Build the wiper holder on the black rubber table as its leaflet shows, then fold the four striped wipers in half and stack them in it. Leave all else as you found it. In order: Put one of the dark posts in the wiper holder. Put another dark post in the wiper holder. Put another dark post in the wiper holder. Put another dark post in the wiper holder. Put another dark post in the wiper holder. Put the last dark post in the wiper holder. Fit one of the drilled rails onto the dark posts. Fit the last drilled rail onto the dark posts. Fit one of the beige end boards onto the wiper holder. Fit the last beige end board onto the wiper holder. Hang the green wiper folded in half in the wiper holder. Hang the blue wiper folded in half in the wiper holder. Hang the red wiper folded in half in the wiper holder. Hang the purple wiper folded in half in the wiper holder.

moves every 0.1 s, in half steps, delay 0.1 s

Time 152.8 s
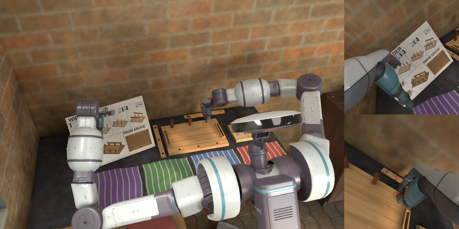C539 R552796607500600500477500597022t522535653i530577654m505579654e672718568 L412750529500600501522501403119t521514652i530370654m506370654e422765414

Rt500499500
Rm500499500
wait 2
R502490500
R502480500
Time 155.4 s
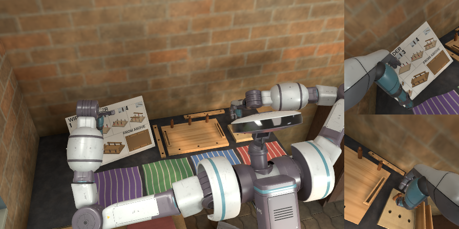C539 R592788591499600500478500597030t522533653i530583654m505583654e713718548 L412750529500600501522501403119t521514652i530370654m506370654e422765414

R500540500
R500528500
R500514500
hold
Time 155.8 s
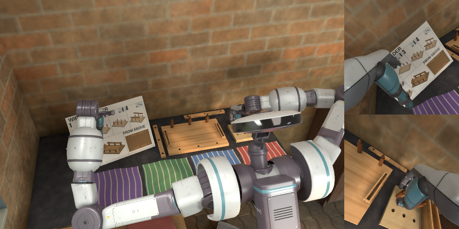C539 R592796591499600500478500598030t522533653i530583654m505583654e713721549 L412750529500600501522501403119t521514652i530370654m506370654e422765414

hold
hold
Rt500503500i500498500m500497500
Rt500505500i500496500m500495500
hold
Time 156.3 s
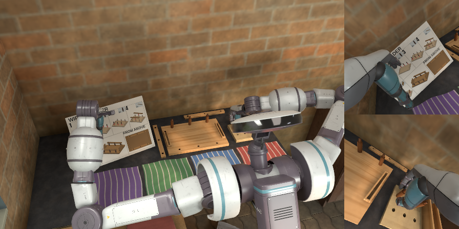C539 R592796591499600500478500598028t522534653i530582654m505582654e713722549 L412750529500600501522501403119t521514652i530370654m506370654e422765414

Rt499504500i500496500m500495500
Rt499504500i500496500m500495500
Rt500504500i500496500m500495500
Rt500504500i500496500m500495500
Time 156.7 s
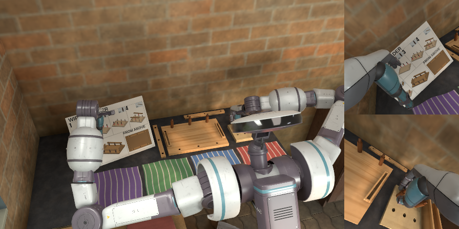C539 R592796591499600500478500598017t521539653i530577654m505575654e713722549 L412750529500600501522501403119t521514652i530370654m506370654e422765414

Rt500504500i500496500m500495500
Rt500504500i500496500m500495500
Rt500499500i500496500m501500500
Rt500501500i500499500m500499500
